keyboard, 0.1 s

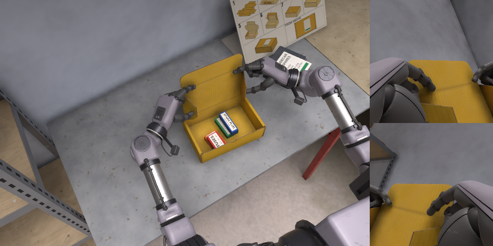R 121 831 633, -87 49 3, -44 -81 38, 49, tips 15 2 124, 24 88 126, 5 44 74, -11 40 66, -27 37 59. L -51 832 564, 61 49 63, -5 81 -58, 51, tips 17 -1 124, 24 -91 126, 5 -43 74, -11 -40 66, -27 -38 60. Base. Camera 1028, -7 86 50, 100 8 0

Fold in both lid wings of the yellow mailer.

R> d9 f1 w5 q2 j2 z6 L> a11 f1 s3 i2 e2 l1 x7 thumb -1 -7 1 index 0 5 0 middle 0 0 -1 ring 0 0 -2
